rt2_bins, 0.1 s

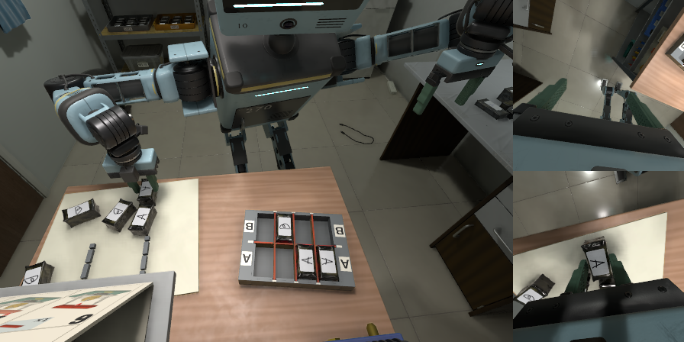R 324 -436 48, 0 0 -100, 18 98 0, 39. L 449 293 248, 0 0 -100, 0 -100 0, 110. Base. Camera 810 -266 595, -63 19 -76, 29 96 0

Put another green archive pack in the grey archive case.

0 128 128 128 128 128 128 170 128 128 128 128 128 128 0 128 128 128
